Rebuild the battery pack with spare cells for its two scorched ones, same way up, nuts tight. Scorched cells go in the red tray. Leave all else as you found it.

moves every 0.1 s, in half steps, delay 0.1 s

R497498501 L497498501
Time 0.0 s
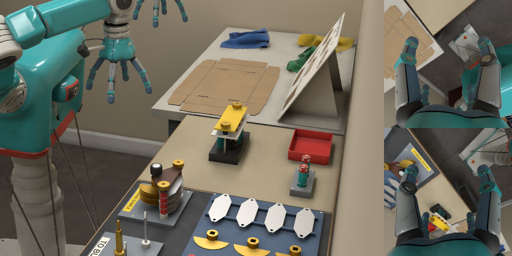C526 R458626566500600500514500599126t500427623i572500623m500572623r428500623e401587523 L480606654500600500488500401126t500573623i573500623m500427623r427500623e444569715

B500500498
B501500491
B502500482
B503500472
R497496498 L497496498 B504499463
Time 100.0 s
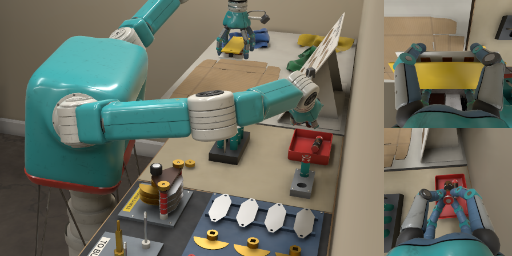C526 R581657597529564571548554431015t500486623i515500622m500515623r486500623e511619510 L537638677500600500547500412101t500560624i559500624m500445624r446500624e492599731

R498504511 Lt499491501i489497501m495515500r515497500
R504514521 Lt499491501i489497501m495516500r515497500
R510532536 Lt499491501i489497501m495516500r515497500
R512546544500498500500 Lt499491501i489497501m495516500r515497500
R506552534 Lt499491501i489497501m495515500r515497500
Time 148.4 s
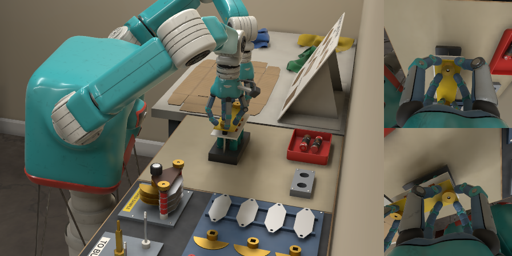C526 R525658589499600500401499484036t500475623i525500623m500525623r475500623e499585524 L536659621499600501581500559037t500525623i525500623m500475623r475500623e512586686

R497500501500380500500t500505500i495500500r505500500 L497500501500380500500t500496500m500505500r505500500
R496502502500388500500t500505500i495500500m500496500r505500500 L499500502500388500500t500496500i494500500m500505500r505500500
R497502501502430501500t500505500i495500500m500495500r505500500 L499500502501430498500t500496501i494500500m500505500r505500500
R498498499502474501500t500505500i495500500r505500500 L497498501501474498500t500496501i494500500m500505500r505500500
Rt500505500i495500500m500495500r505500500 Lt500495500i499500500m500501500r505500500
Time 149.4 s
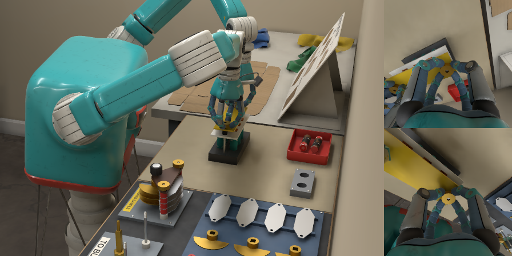C526 R525658588499600501455500410021t500484623i518500623m500519623r483500623e504593520 L536659621500600501498499600022t500516624i518500623m500480624r482500624e507579681

R498496499500608500500 L500498500500608500500i484500493m500516493
R498496499500618500500i481500490 L500496500500620500500i485500493
R498496499500620500500 L498496499500620500500
R500496500498622499500e475462523 L498496499499620502500e518526513
R500496500498620499500 L498496499499620502500
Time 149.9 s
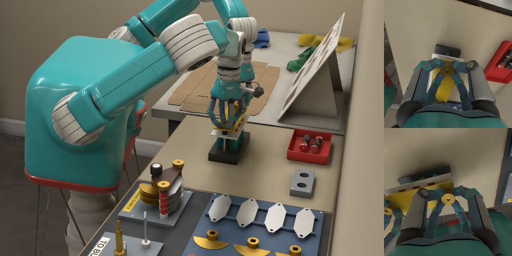C526 R525658588499600501401499489020t500484622i517500623m500518622r484500622e499586523 L536659621500600501583500556020t500515623i517500623m500482623r483500623e513586686

R498494499498620499500 L498496499500620500500
R497496501500620500500 L498496499500620500500
R497496501500620500500 L497496501499620502500
R497494501500620500500e468466535 L497496501497620501500e513524510
R497494501498620499500 L497496501498620499500
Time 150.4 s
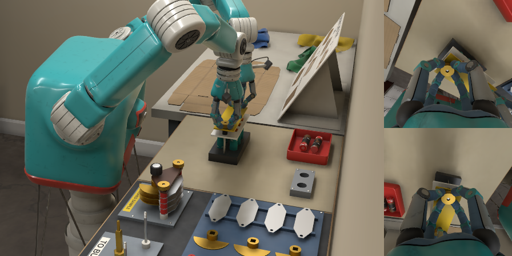C526 R525659588499600501446499584020t500484622i517500623m500517622r484500622e493577530 L536659621499600501587501450020t500515623i516500623m500482623r483500623e517594689

R498494499498592499500t500506497i490500496m500491496r509500496 L496496500500592500500t500496498i492500497m500508497r508500497
R498494499500544500500t500499500i499500500m500499500r501500500 L496496500500546500500t500499500i499500500m500500501r501500500
Rt500499500i501500500m500501500r499500500 L497496501500510500500t500501500i501500500m500498500r499500500
Rt500498500i502500500m500502500r498500500 Lt500503500i503500500m500497500r497500500
R497496501500472500500t500497500i503500499m500503499r497500499 L498496503500472500500t500504499i503500499m500497499r496500499
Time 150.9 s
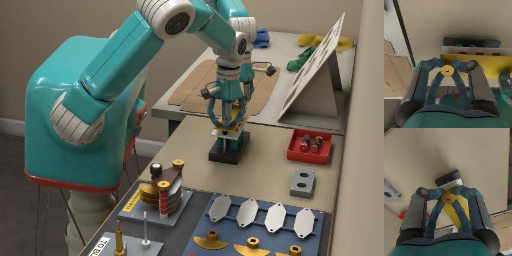C526 R524658588500600501496499600024t500482623i519500624m500520623r482500623e487572536 L536659621500600501550501413024t500517623i518500624m500480624r481500624e519598690

R497494501500426500500t500494500i506500499m500505499r494500499 L496494502500426500500t500507499i507500499m500494499r493500499
R497494501500392500500m500505500r493500500 L497494501500394500500t500507500m500496500e485472494
R497496501500382500500t500496500i504500500 L498496499500382500500t500505500m500497500r496500500
R497498501500382500500r498500501 L498496499501380498500t500502500i502500500
R499498502500380500500 L497498501501380498500
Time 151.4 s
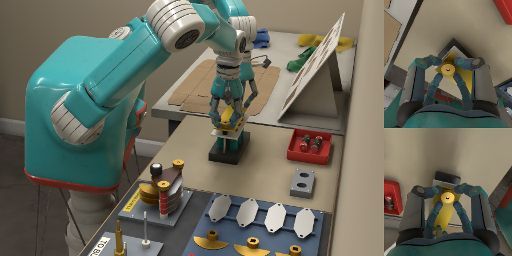C526 R524658588499600500426499567035t500476623i525500623m500525623r475500623e492577530 L536659621499600501597501475037t500525623i525500623m500475623r475500623e516593689

R498498499500380500500t500499500e523530476 L497496501501380498500e482470487
R497498501502382501500 L498496499500382500500
R497498501502380501500 L500496500500380500500
R500498500500380500500 L500500500500380500500e479470484
R497500501501380498500t500504500i496500500m500496500r505500500 L499500502501380498500t500496500i495500500m500505500r504500500
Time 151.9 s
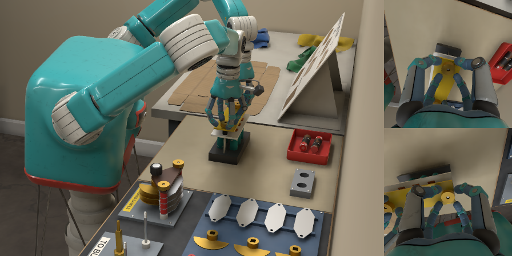C526 R525658588499600500407499463037t500475623i525500623m500525623r475500623e499586523 L536659621499600501566500575037t500525623i525500623m500475623r475500623e512586686

R497500501503382499500e517530487 L497500501501382498500
R497500501500408500500t500504500i496500500m500496500r506500500 L498500499500408500500m500505500r504500500
R497500501500454500500t500504500i496500500m500496500r506500499 L498498499500454500500t500496500i495500500m500506500r505500500
R497498501t500504500i496500500m500496500r506500499 Lt500496500i495500500m500506500
Rt500504500i496500500m500496500r505500500 Lt500496500i495500500m500506499r505500500
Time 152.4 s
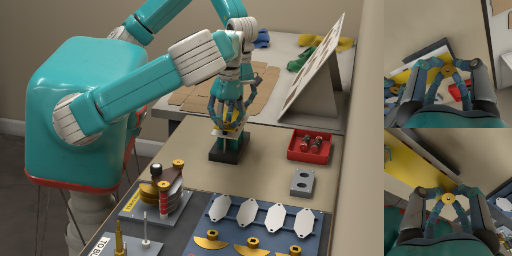C526 R524658589500600500458500409027t500480623i520500623m500520623r482500623e503592520 L536659621500600501496499600026t500520623i520500623m500481624r480500623e507580682

Rt500504500i496500500m500496500r499500500 Lt500496500i495500500m500501499r505500500
R499498502500528500500t500499500i501500500m500495500r499500500 L499498502500526500500t500498499i496500498m500505497r504500498
R500498500500574500500t500503499i495500498m500495498r507500497 L497498501500574500500t500494497i488500494m500513494r511500495
R500498500498606499500t500508496i487500494m500488494r515500493 L497498501500608500500t500489494i482500490m500520490r517500491
R500498500498618499500t500510495i485500493m500487493r516500493e480466519 L499498502499618502500t500488494i481500489m500521489r519500490
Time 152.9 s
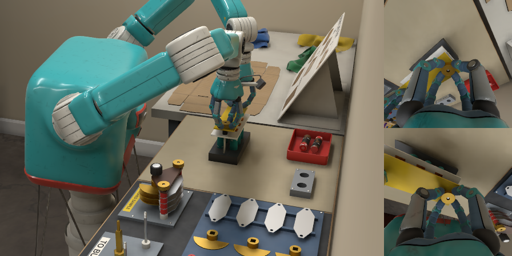C526 R524658588500600500422500438021t500483623i518500623m500517623r483500623e502589521 L536659621500600501541499591020t500517622i517500623m500483623r483500623e510583684

R500496500500620500500t500510495m500486493r516500493 L499496502499620502500
R500496500500622500500t500510495i485500493m500485492r516500492 L499496502500620500500e518526513
R501496498500622500500t500511495i484500492m500484492r517500491 L497496501500620500500r518500490
R499496497498620499500e473464526 L497496501500622500500i482500490
R498496499498620499500t500512494i483500491m500483491r518500490 L500496500499620502500
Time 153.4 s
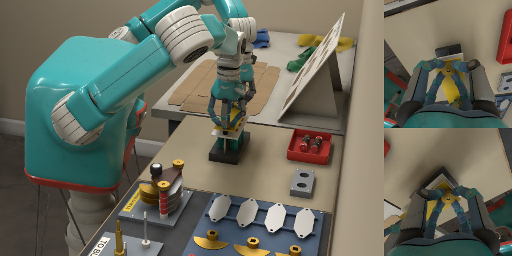C526 R525658588500600501406499533020t500484623i517500623m500517623r484500623e497582525 L536659621500600501599500515020t500517622i516500622m500484623r483500623e514589687

R498496499498620499500i482500490m500482489r520500489 L500496500499620502500
R499496497500620500500 L498496499500620500500e512522507
R499496497500620500500m500482490 L497496501498620499500
R497494498500592500500t500506497i491500496m500491496r510500495 L497496501500592500500t500494498i491500496m500510496r510500496
R497494501500544500500t500499500i500500501m500500501r500500501 L499496502500544500500t500499500i499500500m500500501r501500500
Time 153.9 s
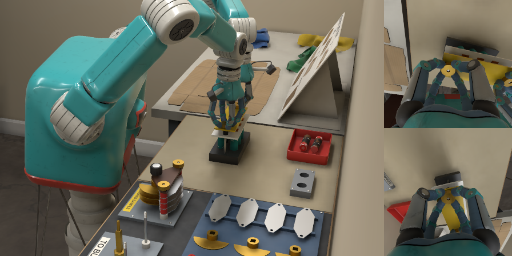C526 R525659588500600501485499599020t500484623i517500623m500517622r484500623e490574533 L536659621500600501559501419020t500517622i516500622m500484623r483500623e518597690

Rt500498500i501500500m500501500r499500500 L497496501t500501500i502500500m500498500r499500500
R497496501t500497500i502500500m500502500r497500500 L497496501t500503499i503500499m500498499r498500499
R497496501500472500500t500497500i503500499m500503499r497500499 L497496501500474500500t500504499i503500499m500497499r497500499
R496496500500426500500t500494500i506500499m500506499r493500499 L498494499500426500500t500505500i506500500m500493500r494500500
R497496501500392500500i505500500m500505500 L498494499500392500500e484470491
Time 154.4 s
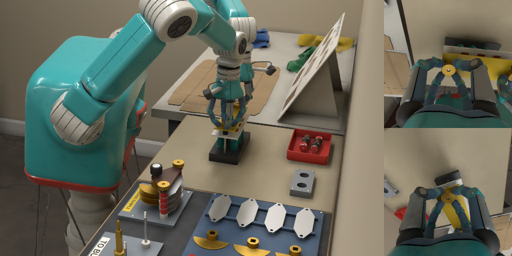C526 R525658588500600501481499598027t500480623i520500623m500520623r481500623e489573534 L536659621500600501562501422027t500521622i520500622m500481623r480500622e519598690

R497496501500382500500r495500500 L498494499501382498500t500503501
R497496501500380500500e525528473 L498494499501380498500
R497496501500382500500m500501500 L498496499500380500500i501500500
R497498501500382500500i501500500 L497498501500382500500i501500500
R500498500500380500500 L497498501501382498500
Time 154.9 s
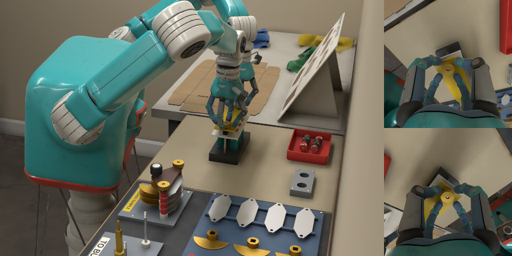C526 R524658588500600500404500529036t500475623i524500623m500524623r475500623e496580526 L536658621499600501598500519036t500525623i524500623m500475623r475500623e515590688

R498498499502380501500 L498498499501380498500
R497498501502382501500e519530483 L498498499500380500500e478468483
R497500501500382500500t500504500i496500500m500496500r504500500 L497498501500380500500t500495500i496500500m500505500r505500500
R497502501500380500500 L497500501501380498500
R497502501500406500500t500504500i496500500r504500500 L499500502501408498500t500495500i496500500m500505500r505500500
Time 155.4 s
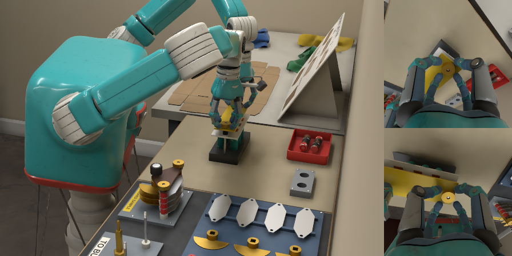C526 R524658588499600500431500427033t500477623i524500623m500523623r476500623e502589521 L536659621500600501527500596033t500523623i524500623m500477623r477500623e509582684

R500500500500454500500t500504500i495500500m500496500r504500500 L500498500500456500500t500495500i495500500m500506500r505500500
Rt500504500m500496500r504500500 L497498501500488500500t500495500m500506500r505500500
R497496501t500504500i495500500m500496500r504500500 Lt500495500i495500500m500506500r505500500
Rt500504500i495500500m500496500r505500500 Lt500499500i495500500m500501499r503500500
Rt500499500i499500500m500495500r505500500 Li495500500r500500499
